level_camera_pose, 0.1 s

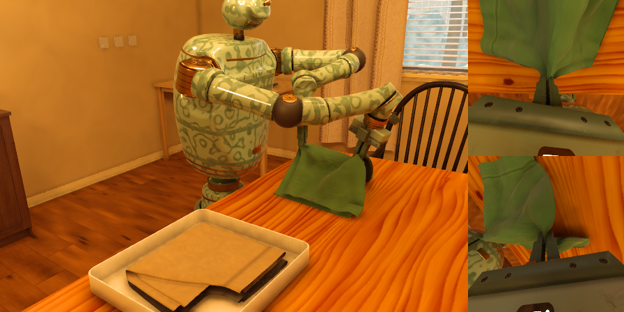R 377 426 1210, -23 94 27, 61 35 -70, 6. L 229 427 1379, 0 100 1, -76 0 -65, 3. Base. Camera 1332, -1 32 95, 100 3 0
R594607552477594527561535430006 L557607595500600501424500435003 B500500500

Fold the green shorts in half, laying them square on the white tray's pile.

R594602552477593527561535429005 L557602595500600501423500436005
